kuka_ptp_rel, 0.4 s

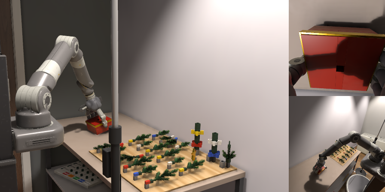R joints -48 53 6 80 -44 42 -33, 558 523 826, 34 5 -94, -13 99 1, 117, tips 0 -65 177, 30 76 179, 0 76 179, -30 76 178. Torso joints 738. Base. Camera -204 -1408 1436, 48 85 -21, 87 -49 1

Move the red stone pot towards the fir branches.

PTP_REL {A1 0.01, A2 -9.46, A3 -2.57, A4 19.70, A5 -1.59, A6 -12.89, A7 7.16}
GRIP(102.2)
